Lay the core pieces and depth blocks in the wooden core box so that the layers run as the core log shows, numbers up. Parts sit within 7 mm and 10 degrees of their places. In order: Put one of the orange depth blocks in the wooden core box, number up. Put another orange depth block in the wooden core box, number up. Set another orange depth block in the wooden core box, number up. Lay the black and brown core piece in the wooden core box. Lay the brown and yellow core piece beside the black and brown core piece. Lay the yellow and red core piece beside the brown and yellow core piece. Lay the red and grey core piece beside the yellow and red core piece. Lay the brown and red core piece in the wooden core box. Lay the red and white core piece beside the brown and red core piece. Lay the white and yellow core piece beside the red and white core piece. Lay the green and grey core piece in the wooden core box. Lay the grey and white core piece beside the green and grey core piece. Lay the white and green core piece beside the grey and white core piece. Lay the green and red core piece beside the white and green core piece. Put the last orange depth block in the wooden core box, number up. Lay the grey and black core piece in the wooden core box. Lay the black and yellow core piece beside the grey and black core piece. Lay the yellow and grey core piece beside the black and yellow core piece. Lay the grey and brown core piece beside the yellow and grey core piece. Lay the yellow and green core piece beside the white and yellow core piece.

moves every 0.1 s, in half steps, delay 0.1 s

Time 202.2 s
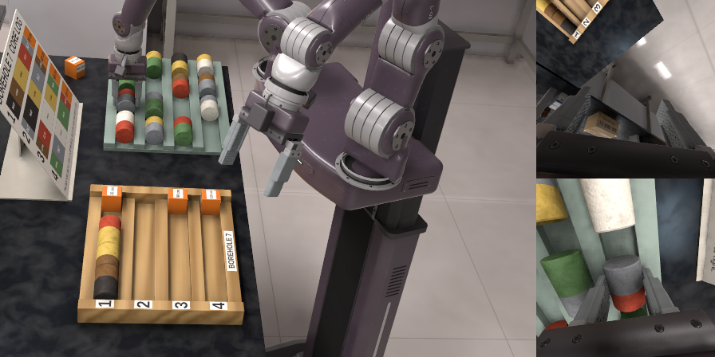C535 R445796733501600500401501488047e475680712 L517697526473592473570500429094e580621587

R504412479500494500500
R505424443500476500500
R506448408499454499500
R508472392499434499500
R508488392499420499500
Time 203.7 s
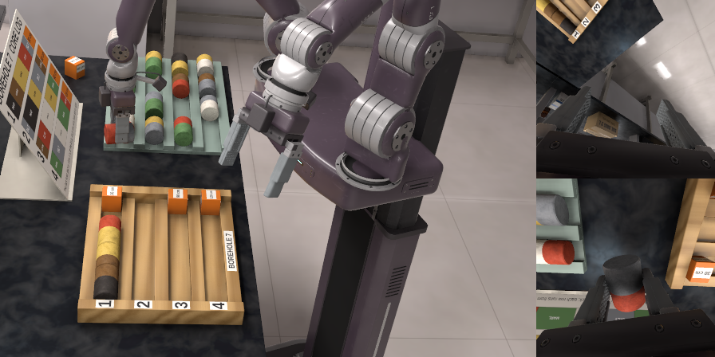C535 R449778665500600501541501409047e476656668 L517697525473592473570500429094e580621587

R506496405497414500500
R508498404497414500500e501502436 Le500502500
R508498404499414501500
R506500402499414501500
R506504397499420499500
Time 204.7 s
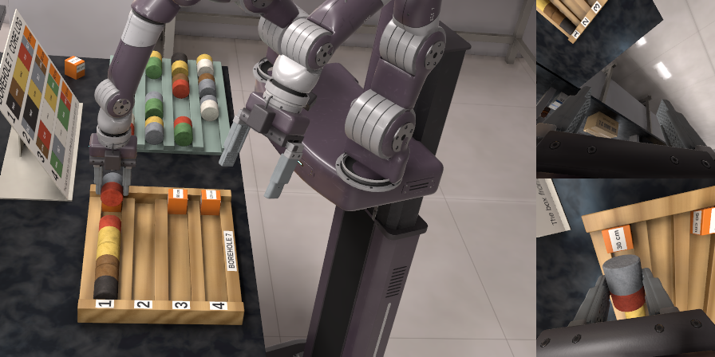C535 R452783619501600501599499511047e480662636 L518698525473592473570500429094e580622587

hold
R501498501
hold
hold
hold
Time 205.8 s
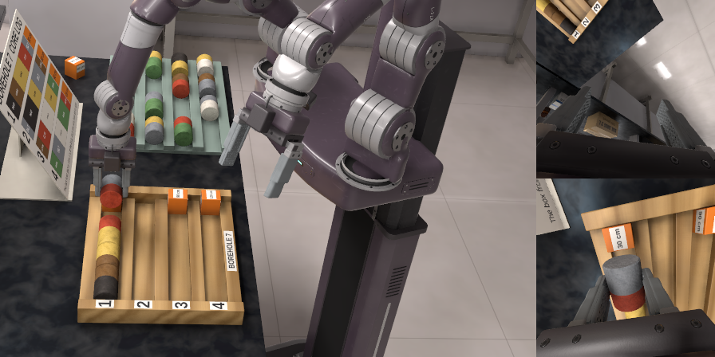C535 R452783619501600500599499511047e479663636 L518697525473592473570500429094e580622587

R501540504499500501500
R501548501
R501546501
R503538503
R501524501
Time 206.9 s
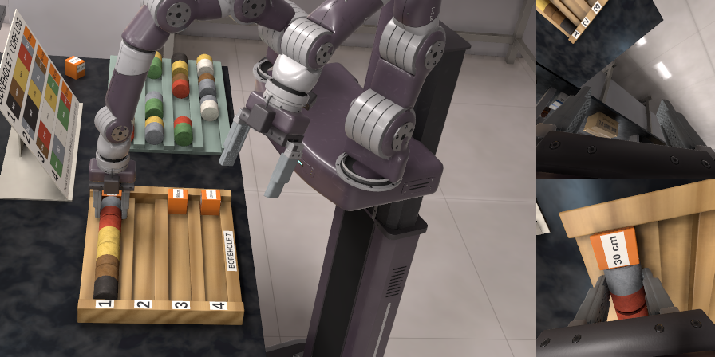C535 R452798620500600500599500511047e475676634 L518697525473592473570500429094e580622587

R501498501
hold
R501496501
R501478501
R503458506500502500500
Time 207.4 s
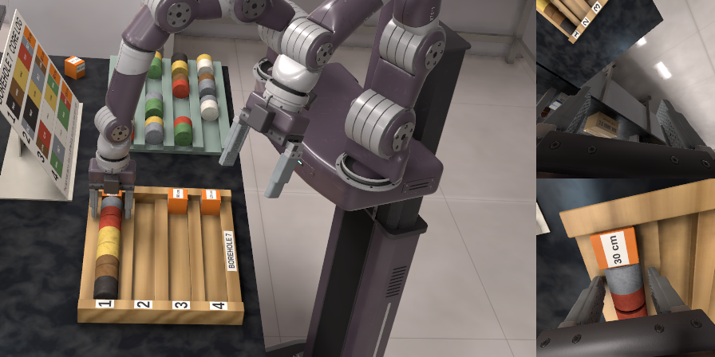C535 R452798620500600500599500511062e475676633 L517698525473592473570500429094e580622587

R507440527500508500500
R510434555500516500500
R514450589500536500500
R518474616501556499500
R518490627501570499500
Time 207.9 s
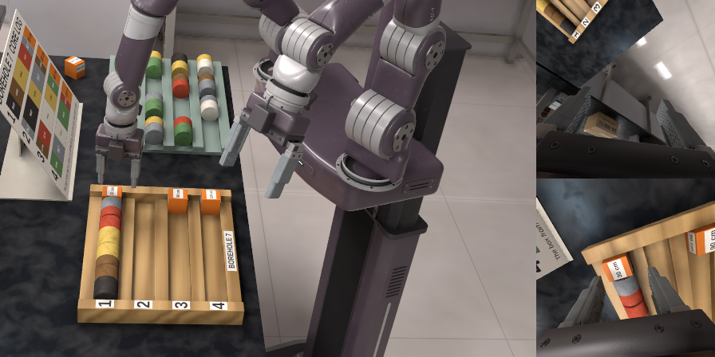C535 R454784634499600499600500490062e478662643 L518698525473592473570500429094e580622587

R517496629501582499500
R517498626501586499500
R515500624501588499500
R515500624501588499500
R517500623501588499500
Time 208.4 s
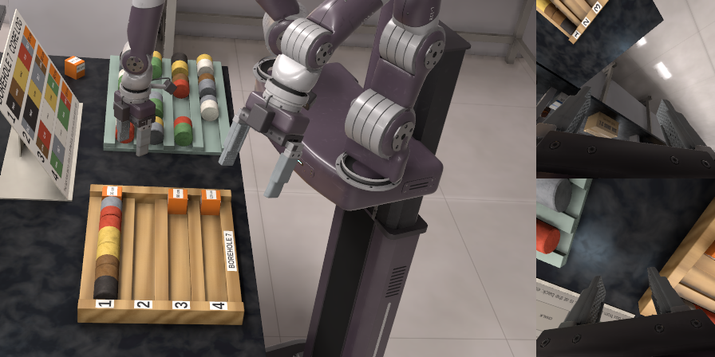C535 R458783668500600499564499423062e476658666 L517697525473592473570500429094e580622587

R517500623503588500500
R517500623503588500500
R517498623501588499500
R518498624501588499500
R522498626503588500500
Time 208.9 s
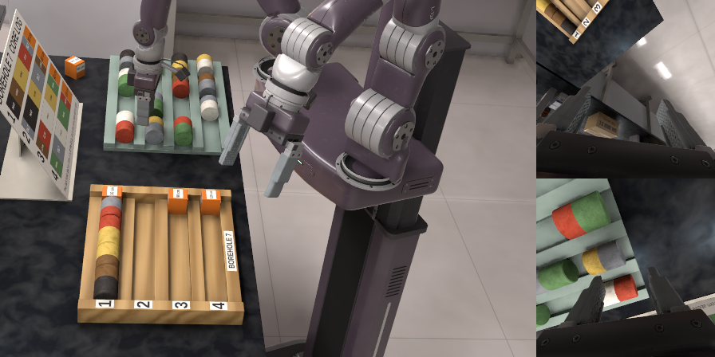C535 R461783701500600499486499401062e479658692 L517697525473592473570500429094e580622587

R525498626503588500500
R528500626501586499500
R532500627501582499500
R535498627504580499500
R538498624504578499500
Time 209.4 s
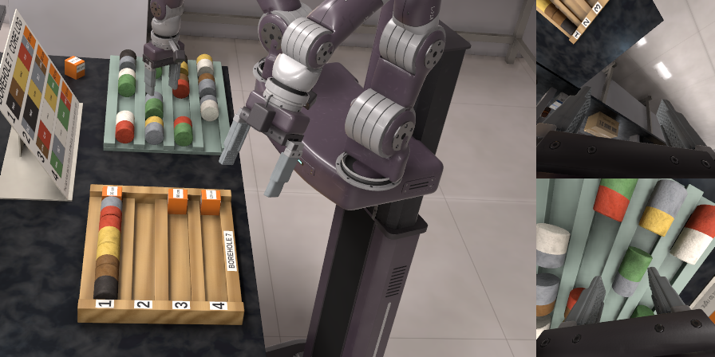C535 R468783735500600498419499441062e488661714 L517697526473592473570500429094e580622587

R542502617503568500500
R543506610503554500500
R536512583501534499500
R523514551501518499500
R512510523503508500500
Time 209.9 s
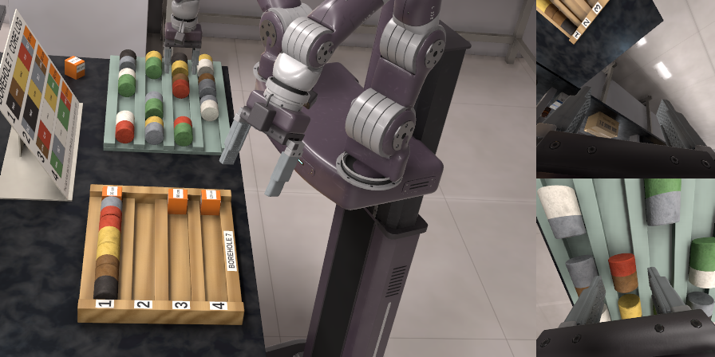C535 R477785762501600498401500486062e498669729 L518697526473592473570500429094e580622587

hold
R501498499
hold
R500502500
R500518500
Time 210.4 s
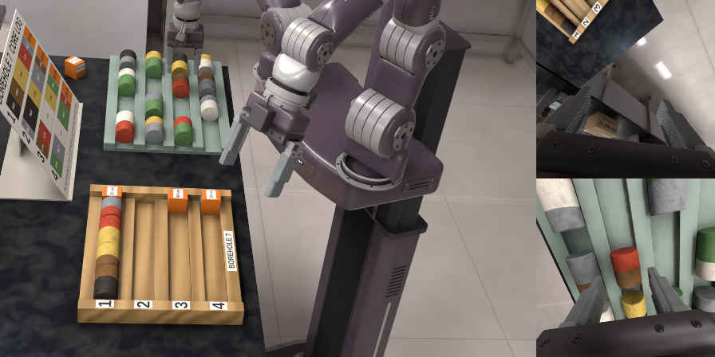C535 R478786764500600500401500489062e499671731 L518697526473592473570500429094e580622587

R499534499
R499548499
R500552497
R501536496
R501516499
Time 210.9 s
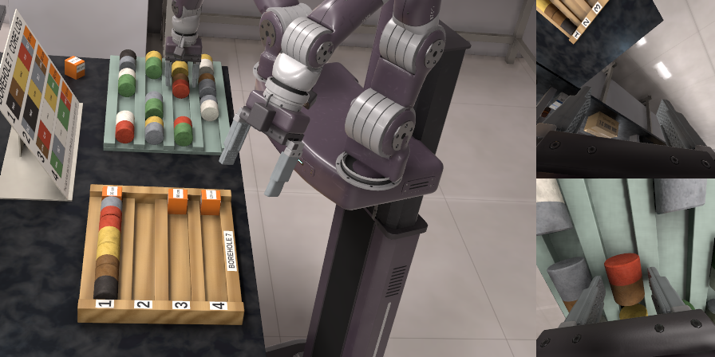C535 R478797764501600499401501488062e497679733 L518697526473592473570500429094e580622587

hold
R501498499
R501498499500500500472
hold
hold
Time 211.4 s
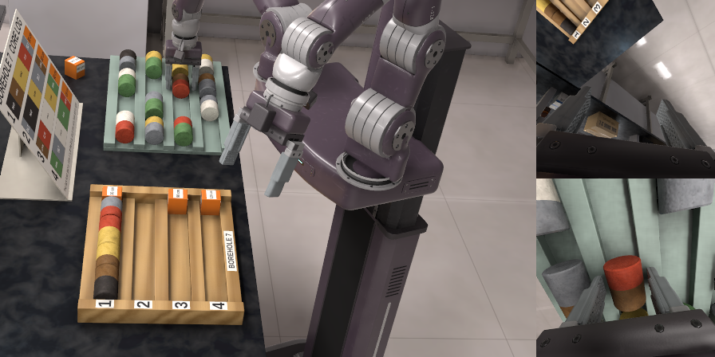C535 R478799764501600499401500488047e497681734 L518697526473592473570500429094e580622587

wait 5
R500498497
hold
hold
R500476497
R501452496
R503424489
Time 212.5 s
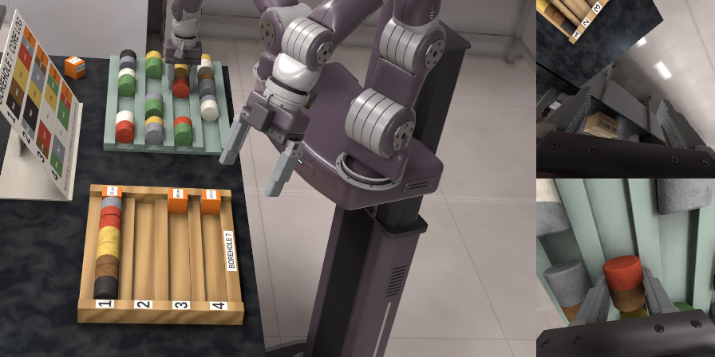C535 R478797764501600500401500488047e497680733 L518697526473592473570500429094e580622587

R504410473
R505424435
R508452398
R509476380
R509490374
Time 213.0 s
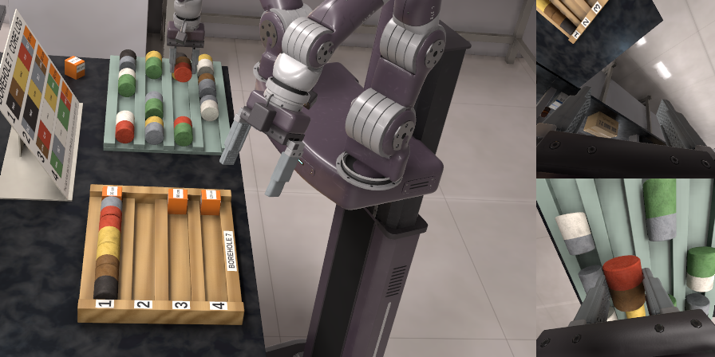C535 R479779751500600500401500489047e499660723 L518697526473592473570500429094e580622587

R510498370
R510498370500496500500
R512498371500484500500
R513498370497468500500
R512500368497448500500e481492420 Le499500499
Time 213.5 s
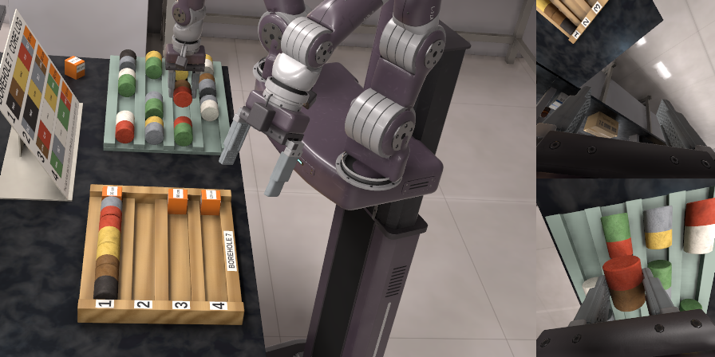C535 R481778717500600501401501483047e494652706 L518697526473592473570499429094e580622587

R512500368499430499500e496498404 Le500498500
R513500367499420499500e503500397 Le500496500
R516502367499416501500
R517504368499414501500
R516504370499414499500
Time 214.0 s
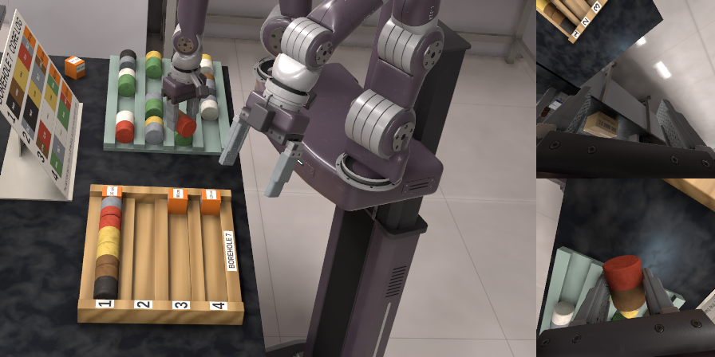C535 R484778681500600501432501427047e497652678 L518697525473592473570499429094e580621587

R516504370499414499500
R516504370496414499500
R516504370496414499500e455496389 Le500502500
R517506371496416499500
R517506371497416497500
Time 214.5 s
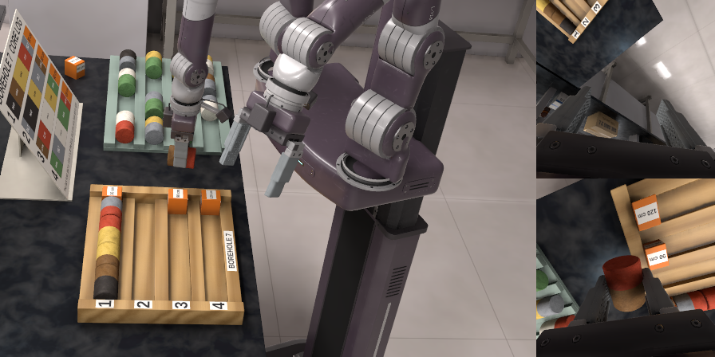C535 R487777646500600502506502400047e498651651 L518697525473592473570500429094e580621587

R513502378497418497500
R512502408496436499500
R508502438497458500500
R505500452497466500500
R507500456499468499500
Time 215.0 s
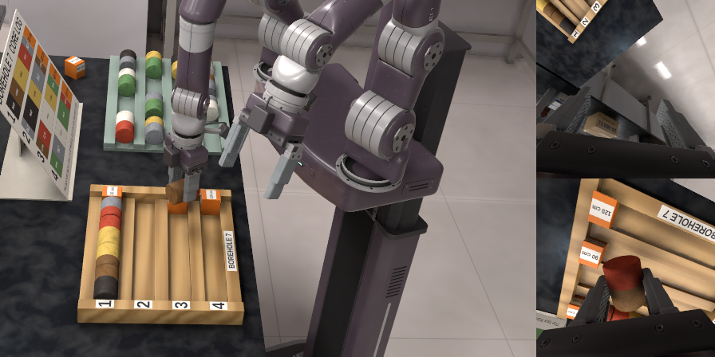C535 R490778618500600501564501423047e496651625 L517698525473592473570500429094e580621587

R507500456499468499500
R508498432499454499500
R509498397499434499500
R513498378499422499500
R512498374499420499500
